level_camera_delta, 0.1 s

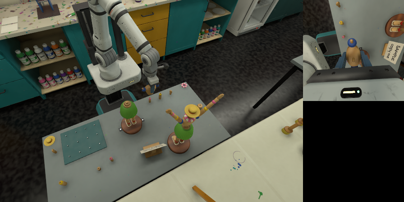R 0 691 578, 0 100 1, 42 1 -91, 42. Base. Camera 1662, 1 82 57, 100 -1 0

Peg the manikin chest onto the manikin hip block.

R455465475500499500490 B500500500
